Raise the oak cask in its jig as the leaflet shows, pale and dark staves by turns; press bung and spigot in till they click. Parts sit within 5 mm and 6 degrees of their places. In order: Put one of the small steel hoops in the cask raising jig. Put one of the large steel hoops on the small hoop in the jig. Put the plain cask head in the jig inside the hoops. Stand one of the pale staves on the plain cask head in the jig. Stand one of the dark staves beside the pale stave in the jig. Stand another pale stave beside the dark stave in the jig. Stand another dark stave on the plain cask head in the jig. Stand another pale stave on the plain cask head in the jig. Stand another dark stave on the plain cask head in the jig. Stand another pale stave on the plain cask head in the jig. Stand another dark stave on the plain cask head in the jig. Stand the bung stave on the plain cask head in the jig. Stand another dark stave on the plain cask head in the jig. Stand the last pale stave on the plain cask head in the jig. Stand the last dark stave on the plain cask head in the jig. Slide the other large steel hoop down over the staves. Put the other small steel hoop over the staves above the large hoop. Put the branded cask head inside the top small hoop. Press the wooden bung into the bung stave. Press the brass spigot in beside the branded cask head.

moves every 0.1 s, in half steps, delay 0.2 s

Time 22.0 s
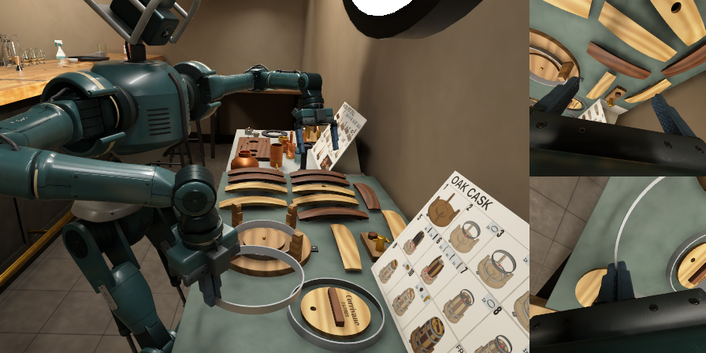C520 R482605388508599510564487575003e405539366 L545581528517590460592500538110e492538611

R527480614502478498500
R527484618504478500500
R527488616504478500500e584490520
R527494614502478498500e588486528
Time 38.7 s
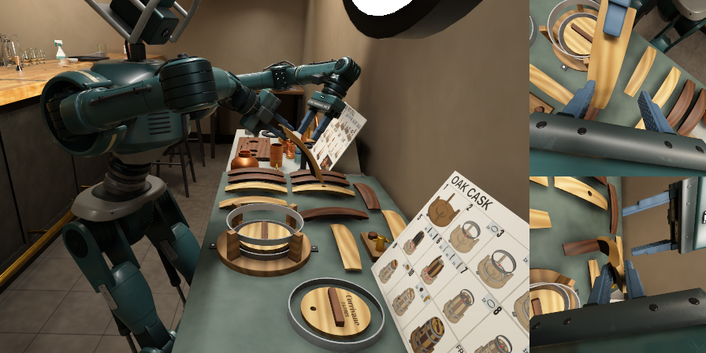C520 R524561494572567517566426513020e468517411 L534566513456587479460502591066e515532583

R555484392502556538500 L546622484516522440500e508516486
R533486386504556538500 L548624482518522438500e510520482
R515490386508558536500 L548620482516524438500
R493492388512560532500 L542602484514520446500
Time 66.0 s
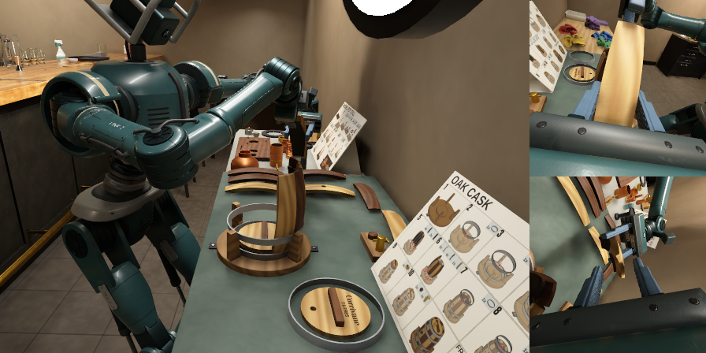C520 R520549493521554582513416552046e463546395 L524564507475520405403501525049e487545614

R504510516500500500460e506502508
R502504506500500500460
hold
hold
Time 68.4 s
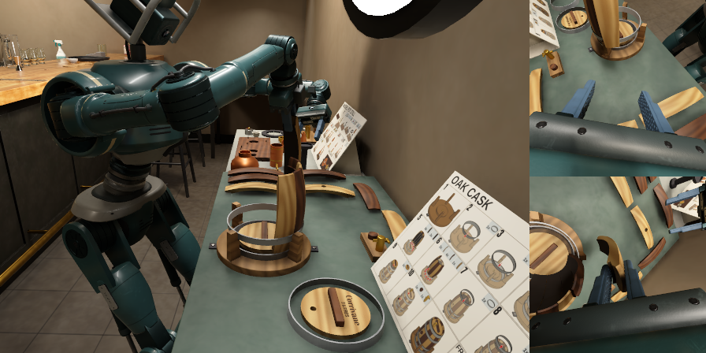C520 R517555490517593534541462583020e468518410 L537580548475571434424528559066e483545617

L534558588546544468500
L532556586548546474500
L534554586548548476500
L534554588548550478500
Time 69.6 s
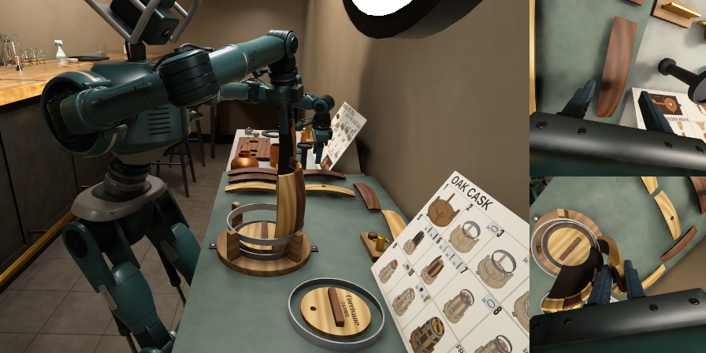C520 R516556487513596523547473584020e468516412 L553607592500598520498480598066e486550615

R492518478 L508524500500502500500
R488534464500502500500 L512542504
R490552470 L512550504
R494566484 L512552506
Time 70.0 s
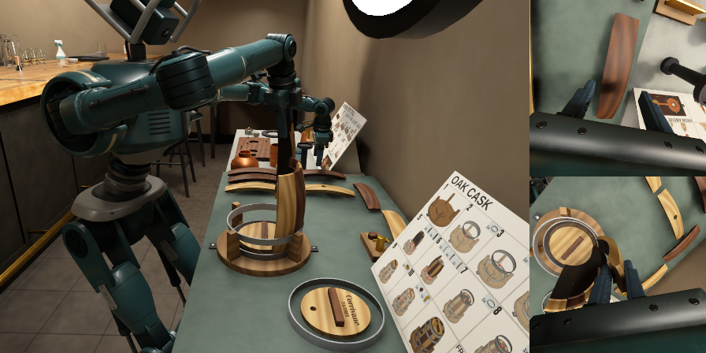C520 R514561483513596523548473584020e467518407 L555612592500598520499480598066e487552614

R498564492 L508546506500500498500
R500554494 L504538506
R498544496 L500534506
R500532498 L500530506
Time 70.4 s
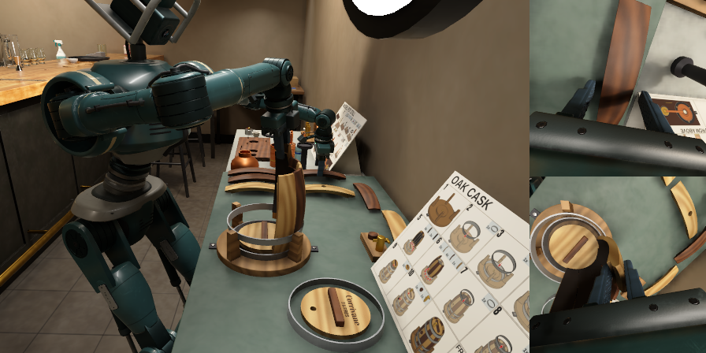C520 R513574480513596523548474584020e466525403 L557622594501598520499480598066e488556612

R500522498 L500520506
R500510498500500500516 L500508502500500500460
L500504500500500500460
L500504500500500500460
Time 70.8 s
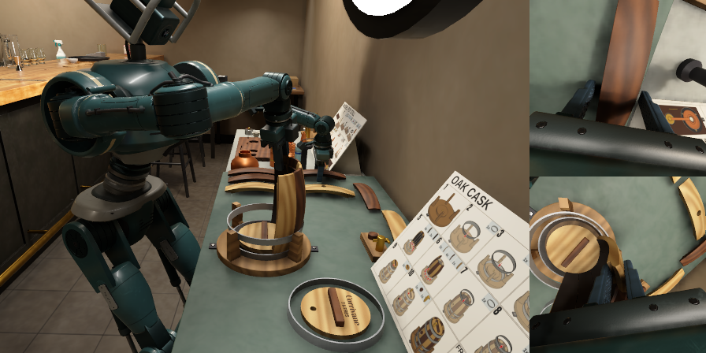C520 R513579480513596523548473584021e467528403 L557627594501598520499480598065e488557612

L500500502500500500460
L500500500500500500460
L500500500500500500490
R500490498 L500490500500500500490
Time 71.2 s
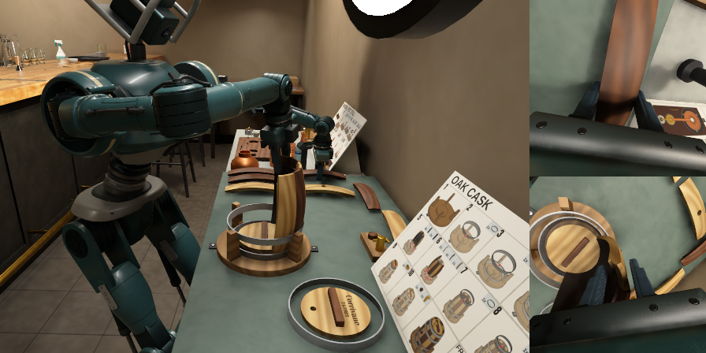C520 R513579479513596523548473584036e467528403 L557627595501598520499480598048e488557612

R494456490 L500454498498498500490
R490424484502506502510 L496418488494494502500
R494424488506524512500e488458500 L480408456482476504500
R504438498512546522500 L468414424470460506500
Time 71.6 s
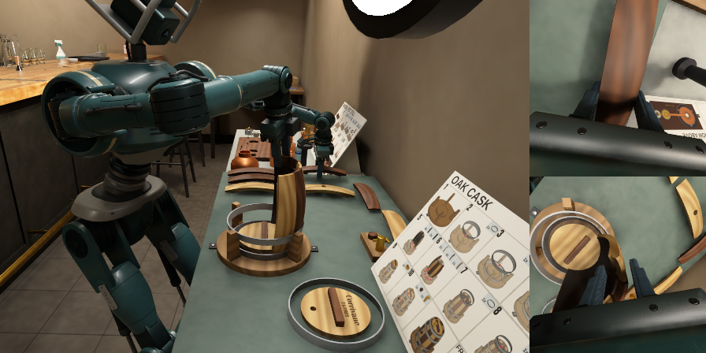C520 R512570478513596523550473583040e465524401 L556618594500598518497482598048e488554613

R512456506514558526500 L463432406462450510500
R516464510516562528500 L461442396456444512500
R516468510516562530500 L461448392456442512500
R516470510516560530500 L461448392456444512500
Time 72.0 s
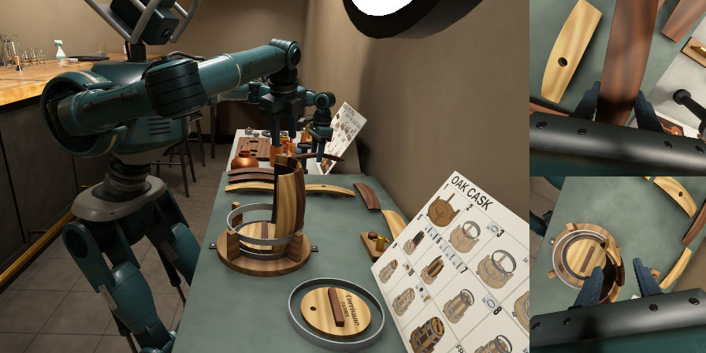C520 R514559478505595529582479553046e465519404 L548602574493599489463508593048e486550615

R518468510516562528500 L461444392456446516500
R518468510516564530500 L461442392456446522500
R516468512516562532500 L459440390456448530500
R516470510512560534500 L459440392456454536500
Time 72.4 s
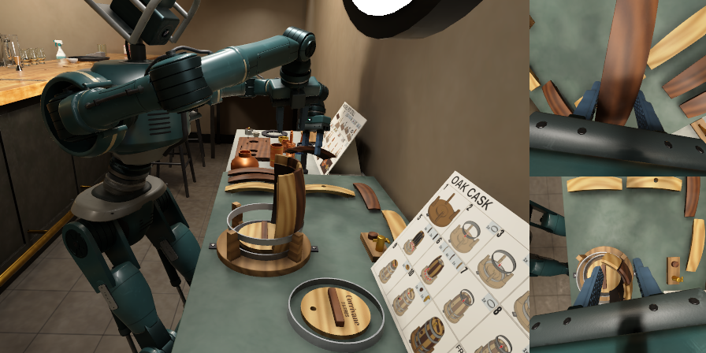C520 R518552480500592539600497507046e466517407 L540590551493589455428527564048e482544618

R518468510510558536500 L461440394456458540500
R516468510510558538500 L461440394456460544500
R516468510508556540500 L463440396458460544500
R516468510508556544500e508484530 L465440400458460544500
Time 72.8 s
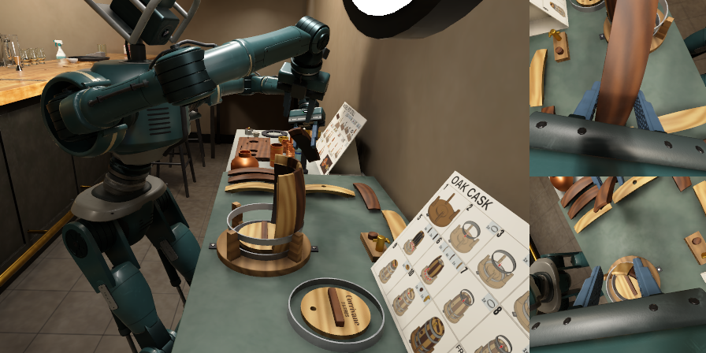C520 R522545483495588548590526463046e467515411 L531577527490567426406517529048e481543618

R516468510508556544500 L470448416464466538500
R516468510508554542500 L478460438472474528500
R516472512508554542500 L488478466484486516500
R516480518506552540500
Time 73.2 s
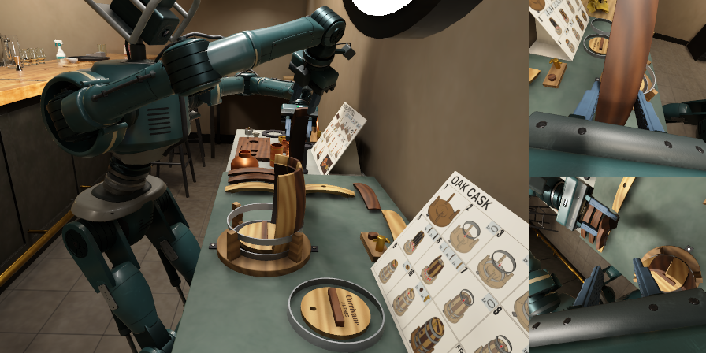C520 R526537485488581558548556432046e469512417 L524565508495541409400493502048e481544618

R510500530506540532500
R504518534504526522500
R502516522502514510500
hold
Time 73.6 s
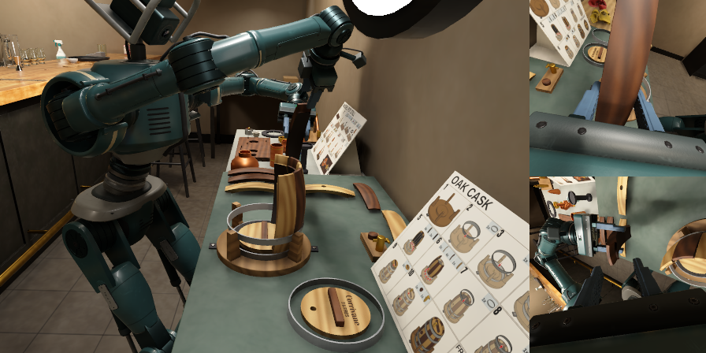C520 R528537491487576563516565425046e470513421 L524565508495541409400492501048e481544618

hold
R500500498500500500500
R500504504
R500518522
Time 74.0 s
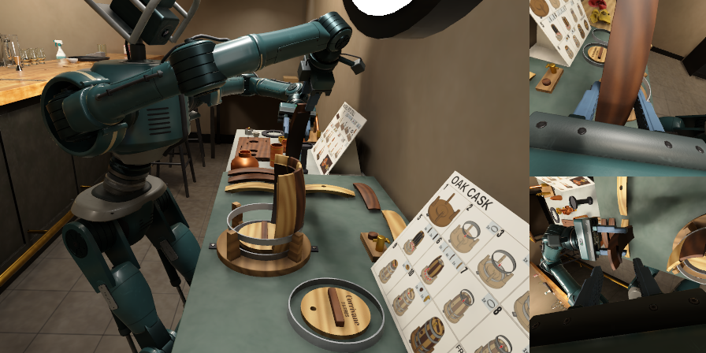C520 R528538492488576564514565425046e470513420 L524565508496541409400492501048e481544618

R498532538
R498534538
R498528530498500498500
R496526524
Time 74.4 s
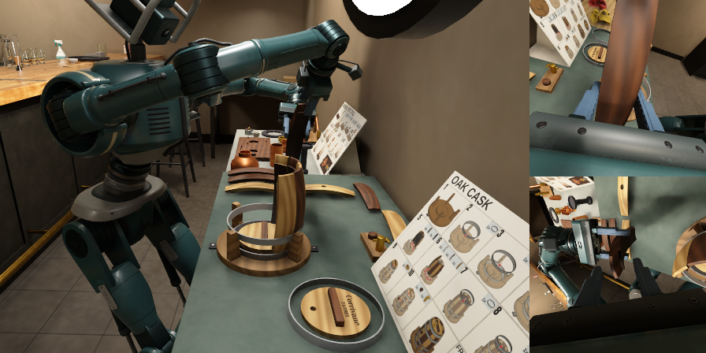C520 R527543498488576564514565425046e472515423 L524565508496541409400492501048e481544618

R496522520500500500460
R500512510500500500460
R500504502500500500460
R500500500500500500464
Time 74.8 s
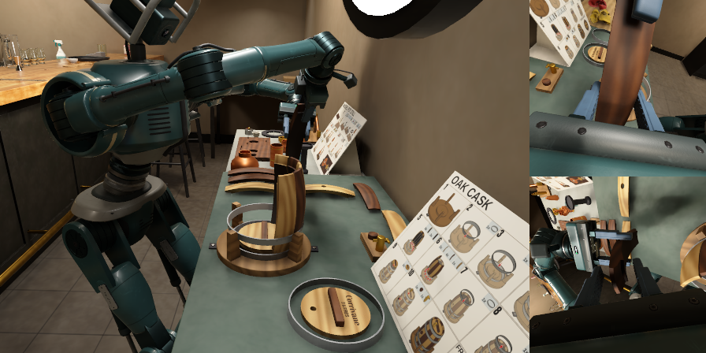C520 R527548502488577563515564425031e473516424 L524565508496541409400492501048e481544618

hold
hold
L500500498500500500518
hold
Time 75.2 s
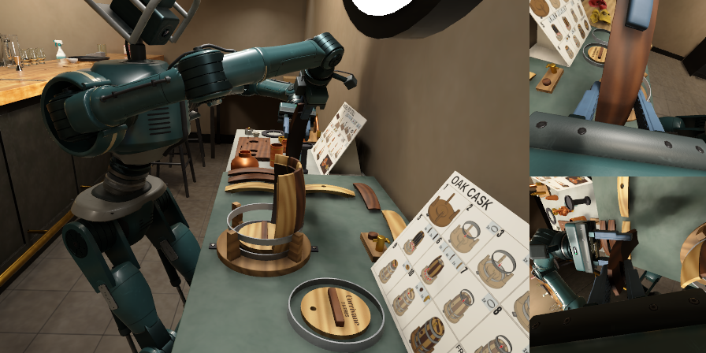C520 R527548502488577563514564425020e473516424 L524565508496541409400492501048e481544618

hold
hold
L500496510
L502482542
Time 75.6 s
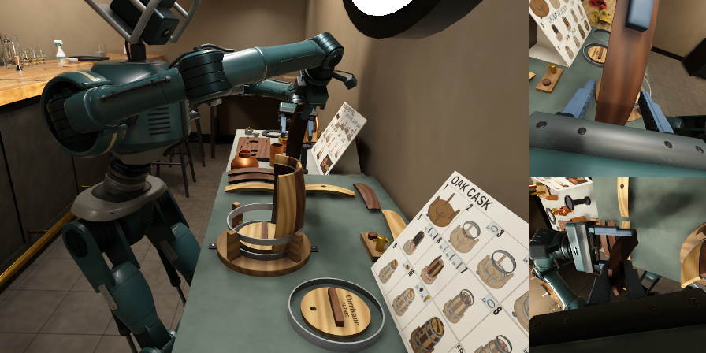C520 R527548502488577563514564425020e473516424 L524564508496540409400492501066e481544618

R490500500500496500500 L502474574502504496500e450432522
R454504504494478496500 L490492584510518488500e454448516
R416508506486458494500 L478520578518532478500e470468508
R392510501482444492500 L468550560528544472500
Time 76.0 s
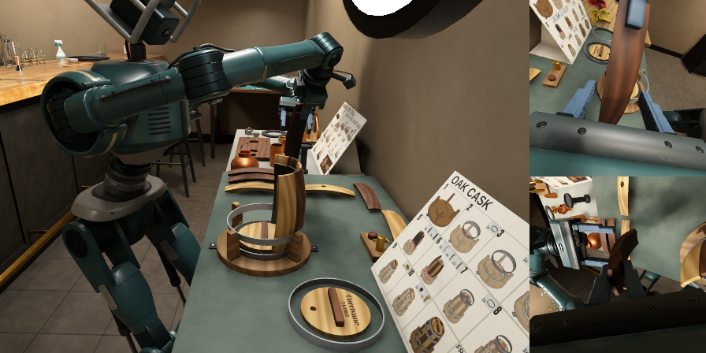C520 R522549503485578561521563425020e472516423 L523561521493544410400496506066e473533621

R384512495482436490500e488476492 L462568546532550468500
R384514479482434488500e484474486 L462576542532554466500
R390514463482434488500 L460576542532558466500
R402514447486434486500 L460572544528560472500
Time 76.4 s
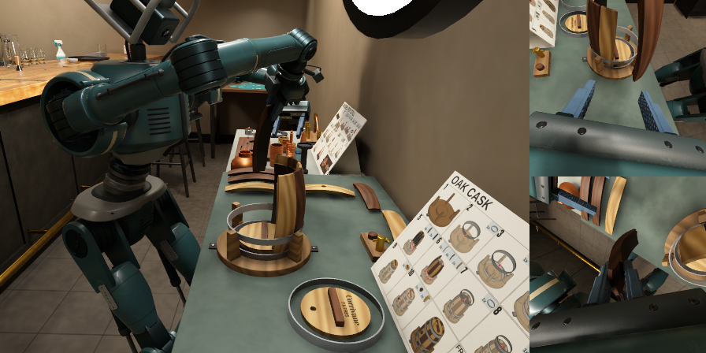C520 R495552500468588534563547438020e469511420 L514577534475569432413515548066e473532621

R412514436488434484500 L460570546524562480500
R424514424490434484500 L460570544522566486500
R436512416492432486500 L460570544520568492500
R452510408496430488500e472506444 L460568546518570496500
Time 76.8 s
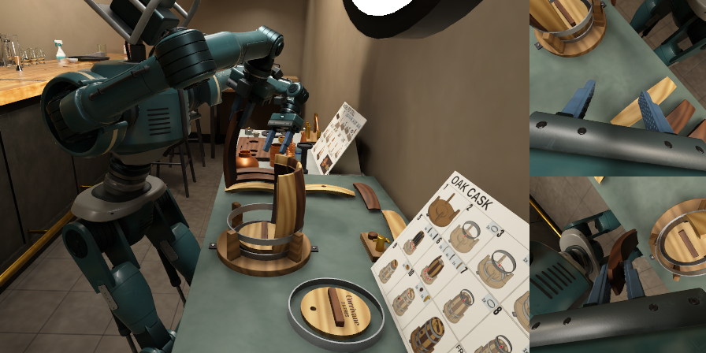C520 R477555485468594510591533474020e465509412 L506593543460583462449513585066e477538620

R465508402498430490500e468512440 L462564546518568498500
R479506400498430494500e460504442 L470554538516558498500
R493502400498432496500e448484450 L478540528512542498500
R509500404498432498500e444472458 L488522516506522500500
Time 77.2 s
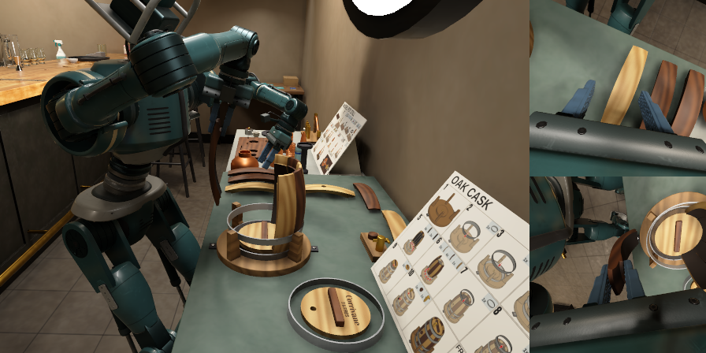C520 R470556466474596495595527518020e458510399 L499605551451587492489504599066e483548617

R521498406498430500500e448472468
R538498412500430502500e454472478
R550498420500430500500e462472488 L502498500500500500500
R562498436500430500500e480480498
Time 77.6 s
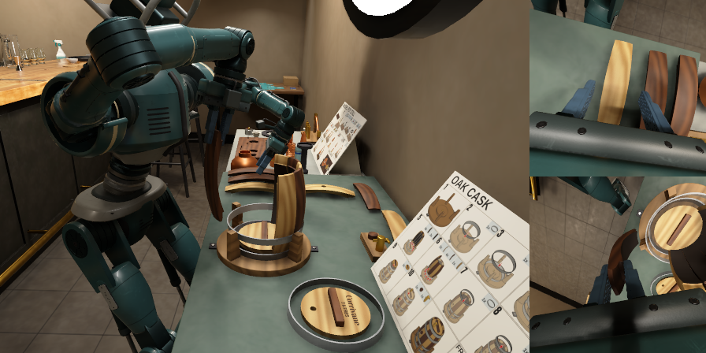C520 R476556444481596482569526568020e446504391 L497607553450587499499501600066e483550616

R572500452498430500500e498486510
R580500474498430500500e518496518
R582500492500432500500e530508520 L500500500
R574502504500442500500
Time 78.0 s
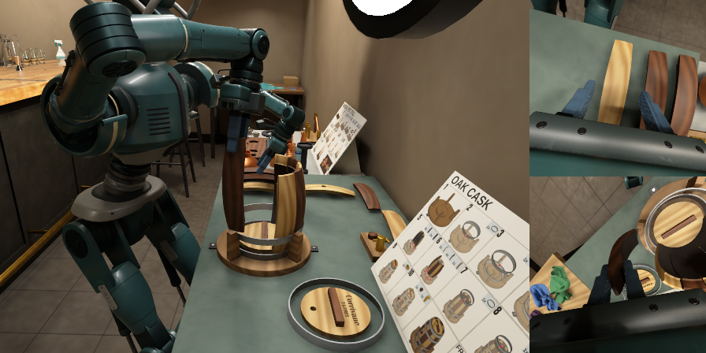C520 R492556435493596474525527593020e445502392 L497607553451587499499501600066e484550616

R556502508500456498500
R530500506500476498500
R510498502
hold
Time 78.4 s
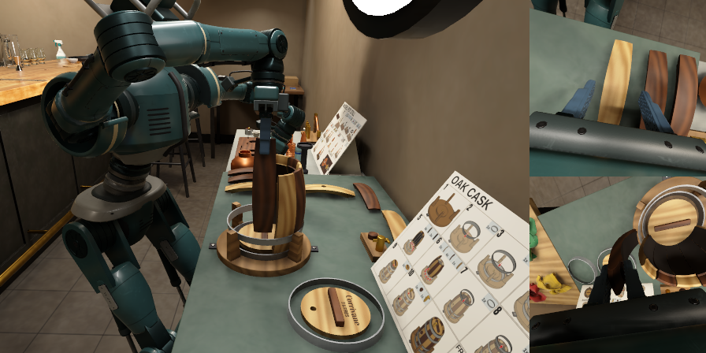C520 R502557436501596473499527596020e450504396 L497607553450587499499501600066e484550616

hold
R502518520500498502500 L502524500
R504540534502496502500 L504548500
R504556528 L504556502
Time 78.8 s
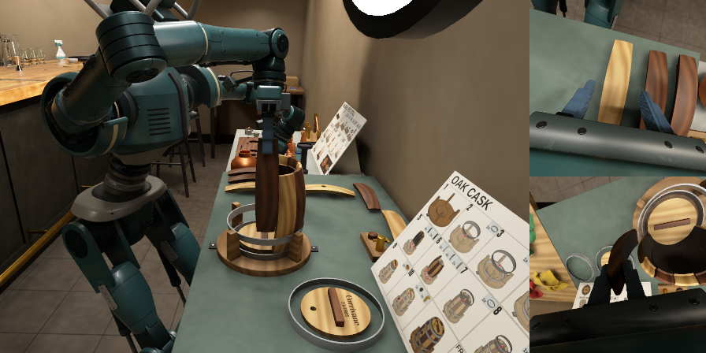C520 R502558437500596473499527596020e452504397 L497609553451587499499501600066e484551616

R502564516 L500554502
R500562508 L492546500
R502554504e512516502 L488538500
R502542504 L486532500
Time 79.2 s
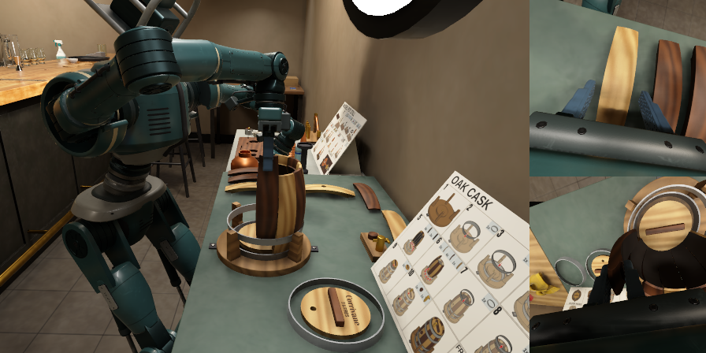C520 R503573442500596474498526596020e456510398 L497622554450587499499501600066e484555615

R502532504 L484528500
R502520502 L488518500
R502510500500500500516 L494508500500500498460
R502504500 L498504500500500500460
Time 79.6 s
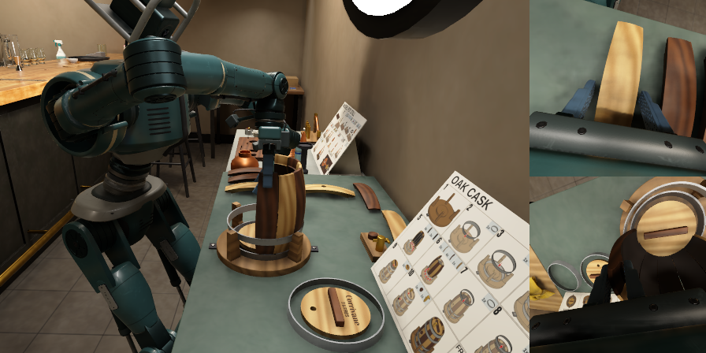C520 R503579443500597474497526596020e458513398 L494627554451587499499501600065e484556615

L500500500500500500460
L500500500500500500460
R498494500 L500494500500500500490
R500462510 L502462500498500500490
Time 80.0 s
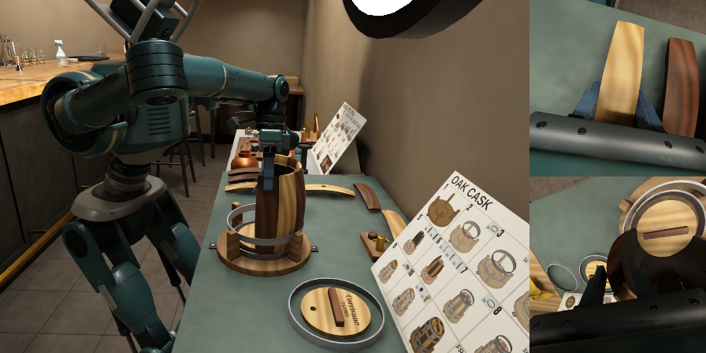C520 R503579443500596474497526596036e458513398 L494627554451587499499501600050e484556615

R500430520500504500510 L504426496496504498490
R504428528508522500500 L514408480490516490500
R510446528516544500500 L526408462480530484500
R518466524520556500500 L536418446472542478500
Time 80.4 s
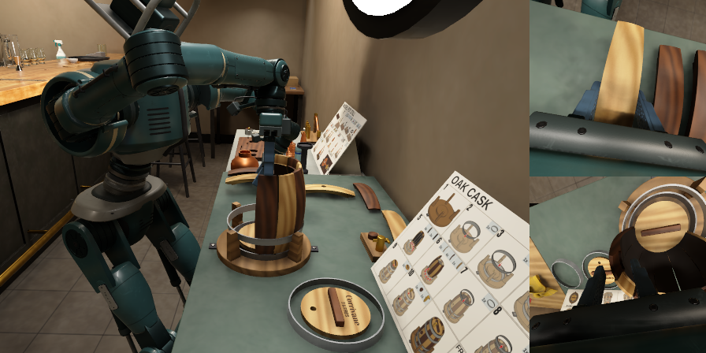C520 R504568447498597476504524597046e458508401 L495614552454589498505505600049e483551616

R518478524522562500500e502496506 L542430438468548474500
R518486526522564500500 L542438438468550474500
R520486524522562498500 L542438438470550474500
R522484524522562500500 L542436436472550472500
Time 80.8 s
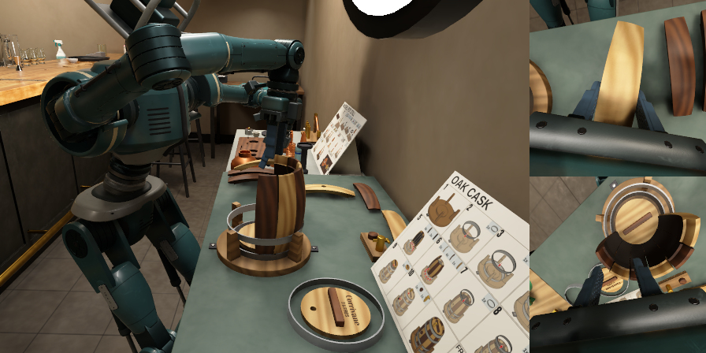C520 R507562452491599494548509587046e459507402 L504597539470595491541522589049e489556612

R522482522522564504500 L542436434476550470500e550516452
R520484524520564510500 L542438436478552468500e550498452
R520484524520562514500 L542438438480552466500e546484454
R520482524518560518500 L542436438482552464500e542478458
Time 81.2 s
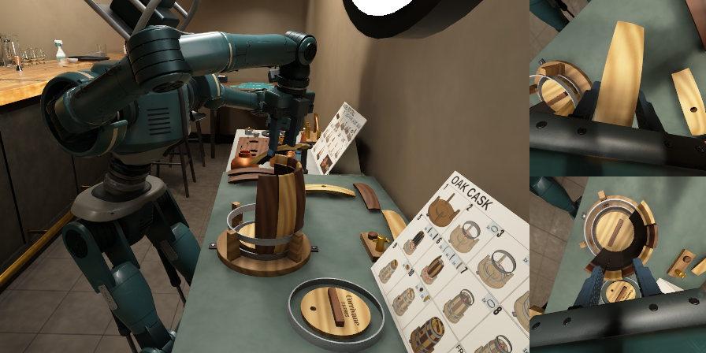C520 R512558457490598515584500555046e459509402 L514583525487597482577521560049e500559601

R520482524518560522500 L540436438482550466500e538474458
R518482524520560524500 L534446446486542472500e530474466
R520482524520560526500 L526458458488532476500e520482476
R520480522518560528500 L514476478492518486500
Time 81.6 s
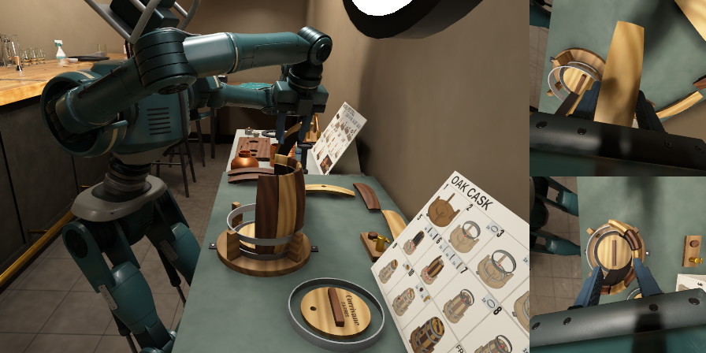C520 R516554463486593535599511512046e461510404 L522570513503596472596505526049e509554592

R520480522518558530500 L506492494
R520480524518556534500
R522480524516552538500
R520480522516550542500e514506516
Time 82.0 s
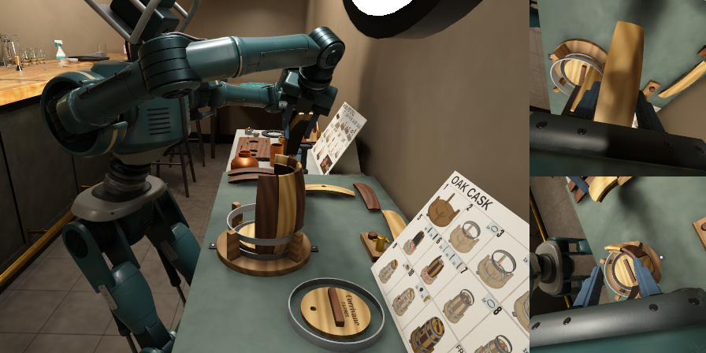C520 R521550468484583553590535472046e463512405 L524566510507595469598499518049e510553591

R520480522516548544500e514506518
R520478522516546546500
R520478524516544548500
R520482526516544548500
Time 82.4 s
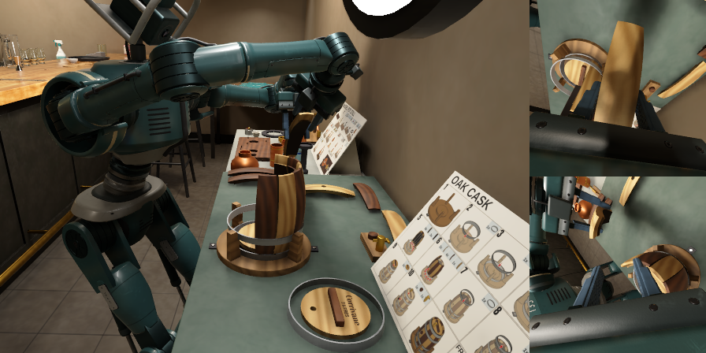C520 R525545473481570569558565450046e466514409 L524567510507595469598499518049e510553591

R518488530516542546500
R512500540512534536500
R506514546508522522500
R502512532504512510500
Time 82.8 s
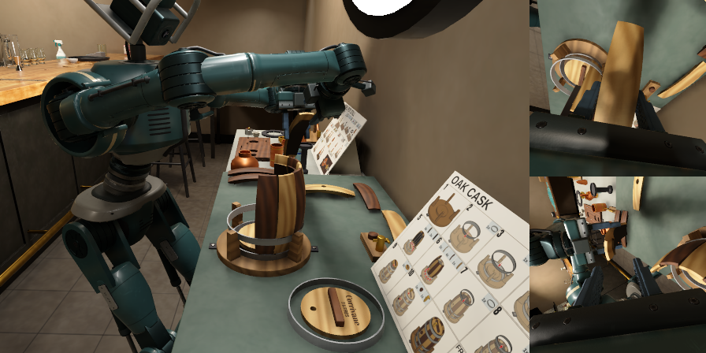C520 R529543481483555582514583447046e468517410 L524567510507595469598499518049e510553591

R500504510
R498500498500500500500
hold
R500502504
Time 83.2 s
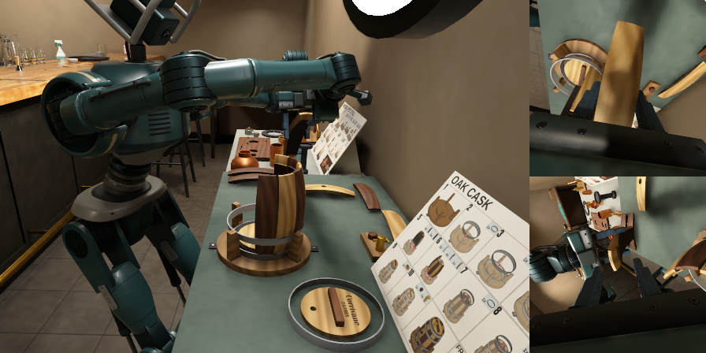C520 R529544484484554583509584447046e468518410 L524567510507595469598499518049e510553591

R498510524498500498500
R494520544
R494522548498500500500
R496522538498500500500
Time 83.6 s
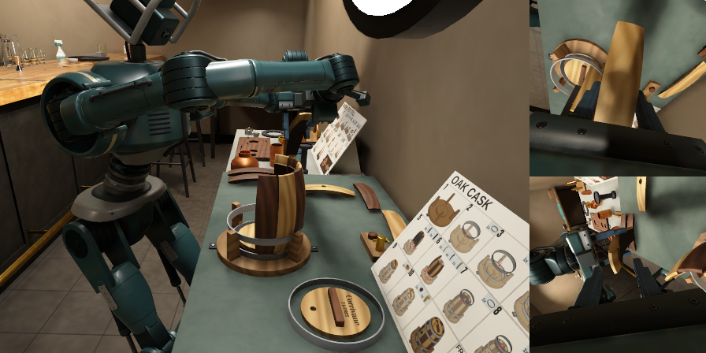C520 R528547489485554582510584446046e469518411 L524567510507595469598499518049e510553591

R496520530e504496512
R494518526500500500460
R496508516500500500460
R500504504500500500460
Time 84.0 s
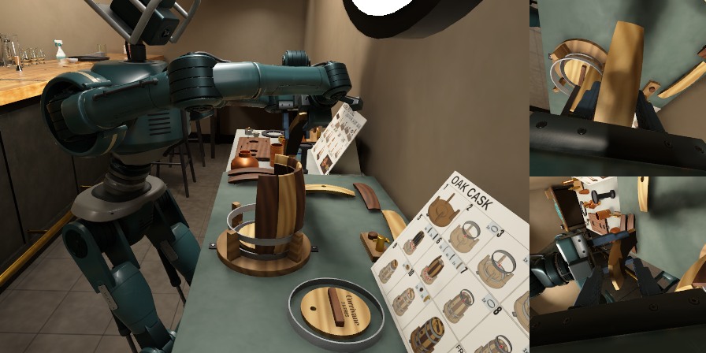C520 R527551496485555582510583446041e470518414 L524567510507595469598499518049e510553591

hold
hold
hold
L498500500500500500517
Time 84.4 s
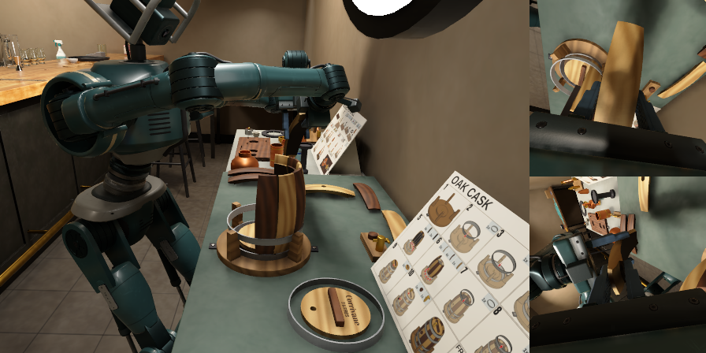C520 R527552497485555582510583446020e470518415 L524567510507595469598499518049e510553591

hold
L500500500
hold
L500494502
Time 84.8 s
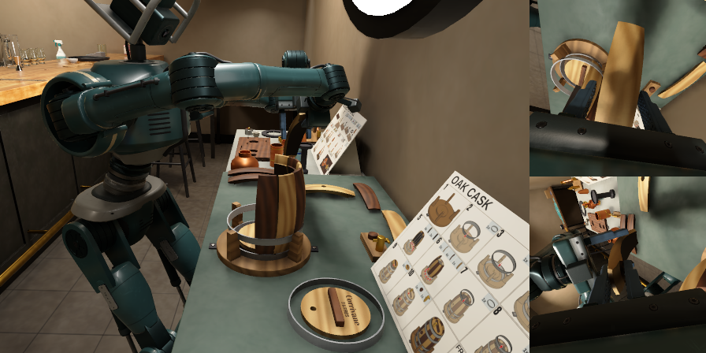C520 R527552497485555582510583446020e470518415 L524567510507595469598499518066e510553591

L498464512
R494498502498496500500 L494436526500498502496e498458512
R464500506490482496500 L486448548504486508500e484454532
R432502512482466492500 L476484568508470514500
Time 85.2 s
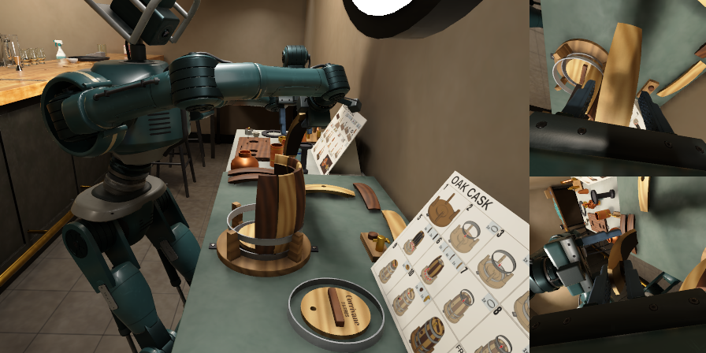C520 R526552497482557580512582444020e470518415 L523558514506595469598500520063e510548592

R408502514476454488500 L468530580510456520500
R398504509474446486500 L464566586512448524500
R396504499472442484500 L462582588514444526500
R400506487474444482500 L460584588516442526500
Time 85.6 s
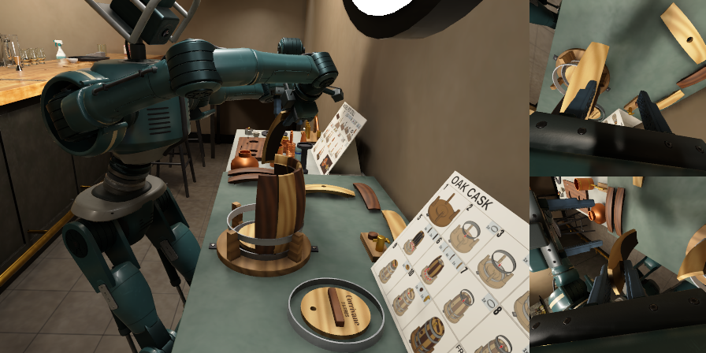C520 R505552499463573558541569440020e469511418 L516566532500597478584512553062e498545606

R404506471476444478500 L460582586516442524500
R410506458478442476500e466454490 L460580586518444522500
R418506446482442476500e464460482 L462580588520444522500
R428508438486442478500e464470470 L462580588520444520500
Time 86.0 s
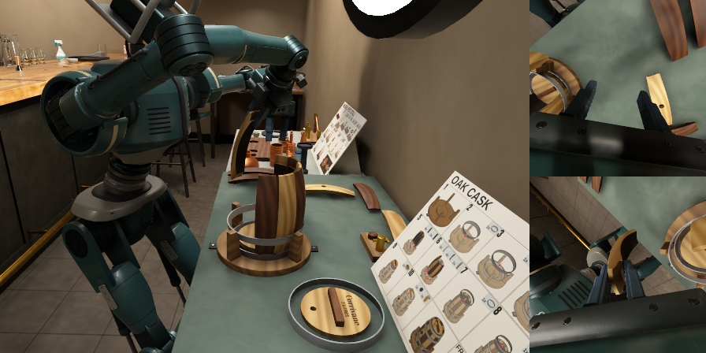C520 R487554493459586530572551452020e463501418 L508583548490599486555517582062e476538620

R440508428490440478500e464480460 L462580586522444518500
R448508420494440480500e462490450 L462578582524446516500e454468508
R462506414496438484500e464502444 L468566572520454514500
R476504408498436488500e466512442 L476550556514464510500
